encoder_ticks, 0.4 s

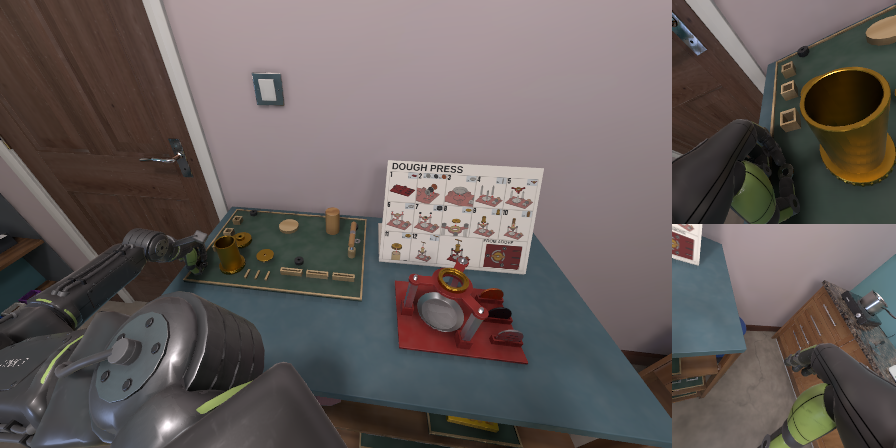R joints 61 69 -35 127 -111 95 -133, 421 -294 252, 0 0 -100, 100 0 0, 96, tips 15 -12 123, 21 106 124, 4 106 125, -13 107 122, -28 104 102. L joints 114 143 -114 93 63 -44 24, 98 720 7, 12 -5 -99, -46 -89 -1, 7, tips 18 -31 106, 18 -62 108, 6 -44 66, -10 -41 59, -21 -40 53. Torso joints 413. Base. Head 51 38. Camera 74 68 575, 50 61 -62, 77 -63 0
2743,2832,1653,3497,790,3125,535,96,15,-12,123,21,106,124,4,106,125,-13,107,122,-28,104,102,3342,3672,746,3101,2768,1549,2321,7,18,-31,106,18,-62,108,6,-44,66,-10,-41,59,-21,-40,53,413,0,0,2048,2626,2481

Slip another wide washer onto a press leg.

2743,2832,1653,3497,789,3124,535,96,15,-12,123,21,106,124,4,106,125,-13,107,122,-28,104,102,3206,3649,850,3173,2830,1518,2389,6,18,-31,105,18,-59,107,6,-44,67,-10,-42,60,-21,-41,53,413,0,0,2048,2626,2481
